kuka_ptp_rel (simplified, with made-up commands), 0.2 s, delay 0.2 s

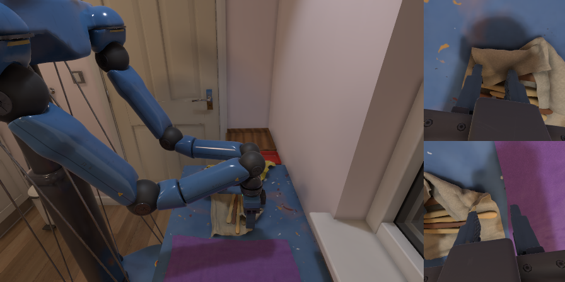R joints -16 25 81 0 -106 15, 562 -81 907, 0 0 -100, 0 -100 0, 44. L joints -15 26 68 0 -94 15, 572 80 845, 0 0 -100, 0 -100 0, 34. Torso joints 731. Base. Camera 494 -612 1504, -7 87 -48, 100 6 -5

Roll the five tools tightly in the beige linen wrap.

L: PTP_REL {A1 0.02, A2 0.12, A3 -0.21, A4 0.00, A5 0.09, A6 -0.02}
L: GRIP(27.8)
